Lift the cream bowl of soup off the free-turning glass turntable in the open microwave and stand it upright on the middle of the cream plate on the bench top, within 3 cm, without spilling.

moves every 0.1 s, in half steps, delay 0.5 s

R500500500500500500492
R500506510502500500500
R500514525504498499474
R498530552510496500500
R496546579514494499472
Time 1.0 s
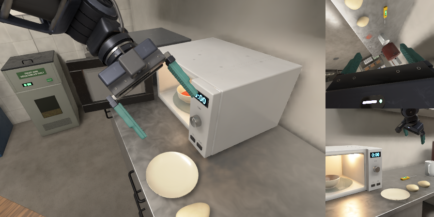C536 R500548313561565455578462549110e396464245

R493560604520490499500
R492568619524488497481
R490572627526488498500
R489572632528488496500
R490574634528488498500
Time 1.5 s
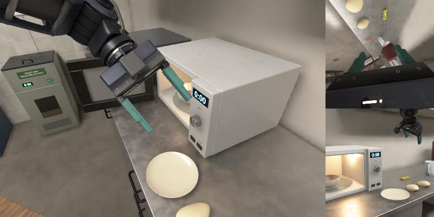C536 R500550318561567457577460549073e398465249

R489574632530486497500
R489574632530486497500
R490572634530486495500
R490572634530486495500e521532575
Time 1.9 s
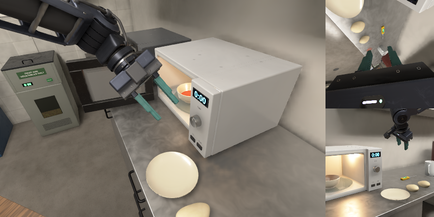C536 R499562337564570470574453548044e403468259

R492572633530486495500
R492570633530486495500
R494570633530486495500
R496570632529486493500
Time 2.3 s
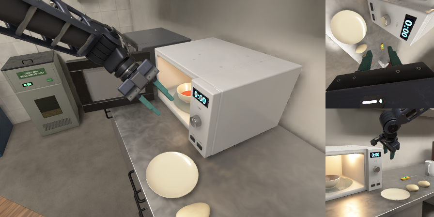C536 R497574359567573487570444545044e409472270

R497570632529486493500
R498570634529486493500
R502570633527486494500
R503566629525486494500
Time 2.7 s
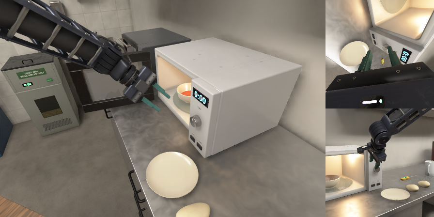C536 R495586381569572503565435540044e412478283

R509562621523488495500
R513550602519492496500
R519538576
R519522545
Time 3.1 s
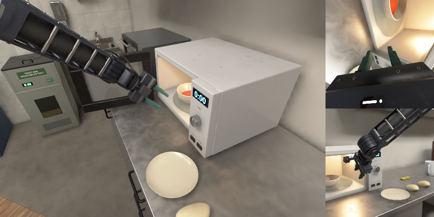C536 R495597403571568520560427533044e415487298

R513510522502498500500
hold
hold
hold
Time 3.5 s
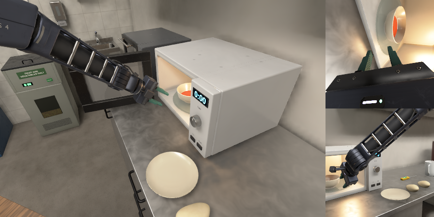C536 R496608423571563532556422527044e417498311

R512492508
R526486515
R549480524
R562482531
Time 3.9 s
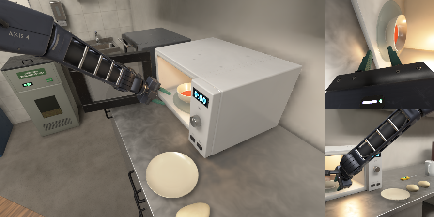C536 R498610427571562534556421526044e418500313

R569498533
R567516532
R556528528
R546532522
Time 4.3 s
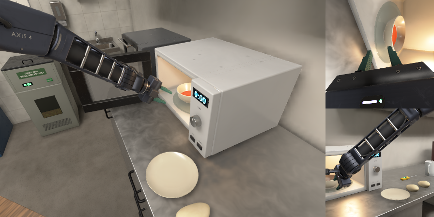C536 R501608429571562534556421526044e420501313

R535530517
R527526512
R518516506
hold
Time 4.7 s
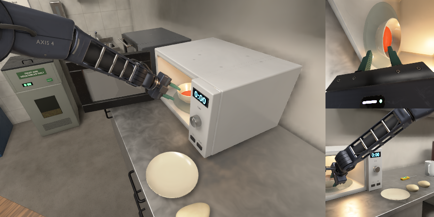C536 R512609434571562533556422526044e427507316

hold
R500498500500500498480
hold
hold
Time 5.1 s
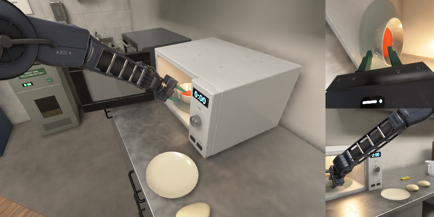C536 R517614436571562534556421526044e430512319

R500500500
hold
hold
hold
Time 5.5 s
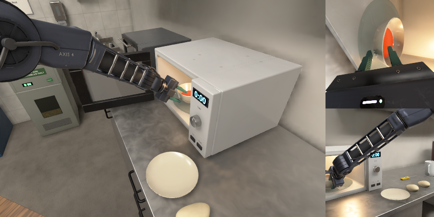C536 R518614436571561534555421527044e430512320

R500490500502500500500
R500484500502500500497
R500478500
R500476500
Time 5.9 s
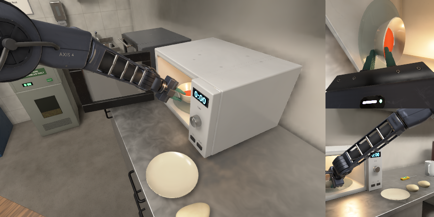C536 R518614436571562533556421527026e431513320

R500482500
R500486500
hold
R498496500502500498500
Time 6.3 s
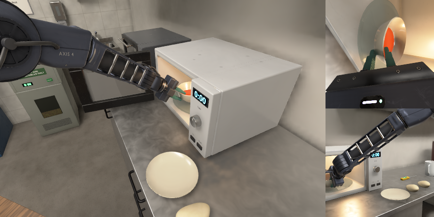C536 R518612437571562534556422527026e431512319

hold
hold
hold
R490496492
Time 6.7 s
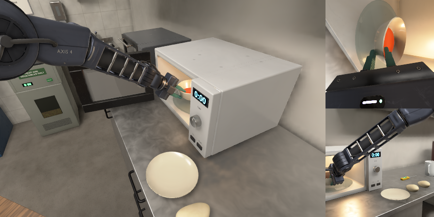C536 R518610436571562534556422526026e431511318

R478496483
R458496469
R443496456
R424496437
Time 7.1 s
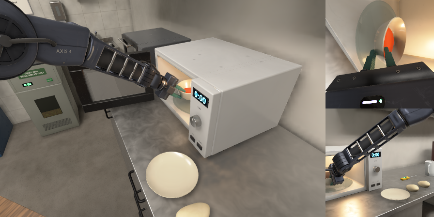C536 R517610437571562534556421526026e431511318

R412498420500502498500
R410496404502504498500
R410498395500506498500
R419498387500506498500e436436445
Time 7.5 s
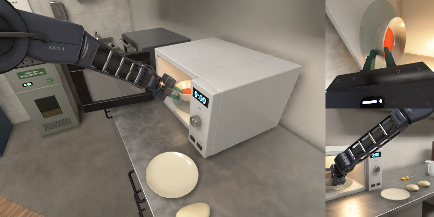C536 R512610432571562534556421526026e427507316

R425498380500508498500e441438442
R434498374502510498500e449442438
R443498369502512498500e456444434
R451498368500510500500e464448432
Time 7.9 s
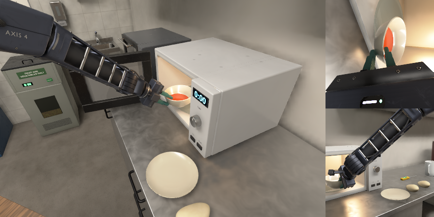C536 R498610418572561533556421525026e416496309

R458498364500510500500e467452430
R470498361500510498500e473454428
R478498359500512498500e478458429
R488500359500510498500e484462430
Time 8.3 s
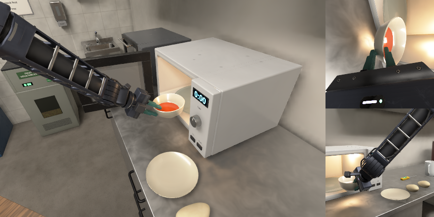C536 R486610398574561530557421522026e407486299

R498504357500510498500e488466431
R509514360e497474441
R521526366500506498500e506482455
R531542384e520494479
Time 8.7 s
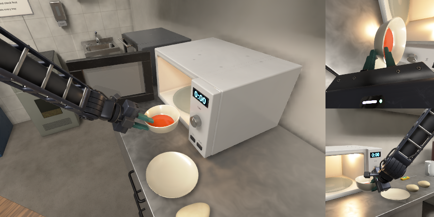C536 R480610375575561525558421519026e403478287

R538552405e531506501
R536558434e538516522
R529556458e538522532
R520546479e530520532
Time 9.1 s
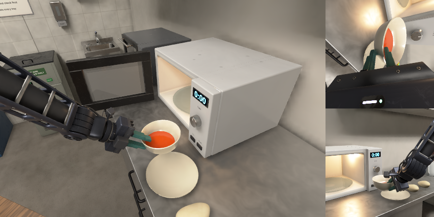C536 R481612352576561522559421517026e402473277

R512534491
R503518497
hold
R500500500
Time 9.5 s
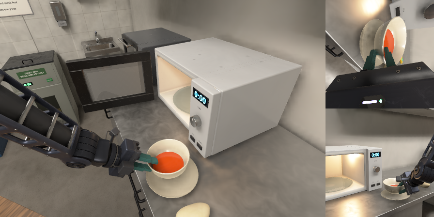C536 R487622339576561521559421517026e407475279

hold
hold
hold
R500500500500500500508
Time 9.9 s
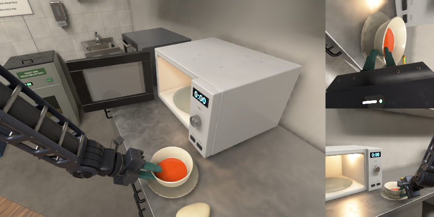C536 R488626338576561521559421517026e410477282

hold
hold
hold
R498498500
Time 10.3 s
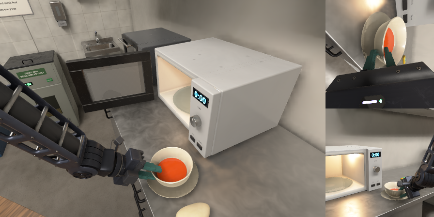C536 R488626338576561521559421517026e410477283

R491492498
R480482494
R467466489
R454452486
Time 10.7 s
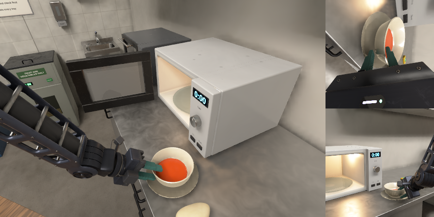C536 R488626338576561521559421517034e410477282

R443438484
R437428484
R439426483
R443430484500500500540
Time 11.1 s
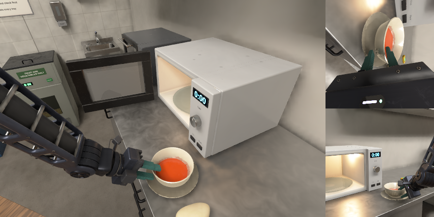C536 R486624337576561521559421517034e408476280

R456444488500500500540
R467458491500500500540
R483476496500500500540
R493488497500500500520
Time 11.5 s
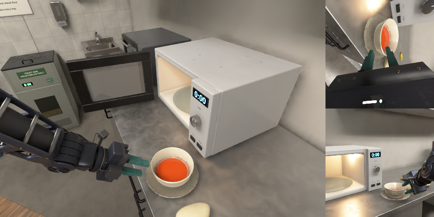C536 R476613335576561521559421517034e399469267

hold
R500498500
hold
hold
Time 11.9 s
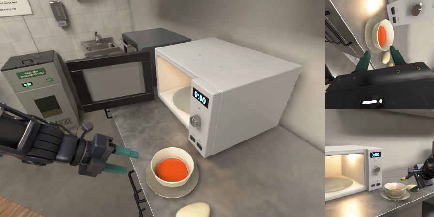C536 R470605333576561521559421517075e394466257

hold
hold
hold
hold
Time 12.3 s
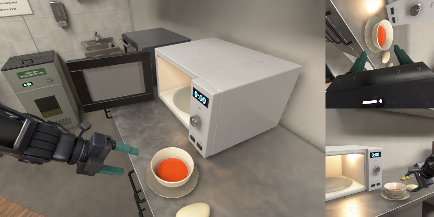C536 R470605333576561521559421517077e394466256

hold
hold
hold
hold
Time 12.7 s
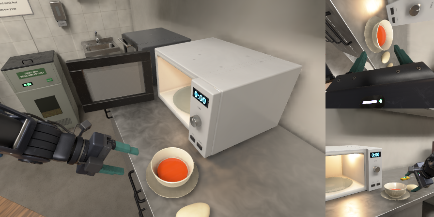C536 R470604333576561521559421517077e394466256

hold
hold
hold
hold
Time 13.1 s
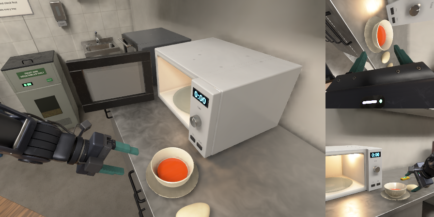C536 R470604333576561521559421517077e394466256

hold
hold
hold
hold
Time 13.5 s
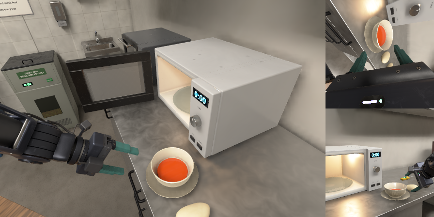C536 R470604333576561521559421517077e394466256

hold
hold
hold
hold
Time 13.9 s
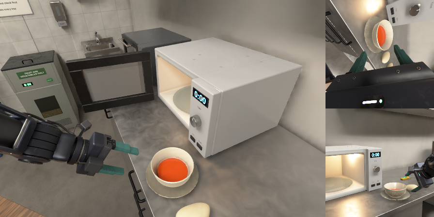C536 R470604333576561521559421517077e394466256

done
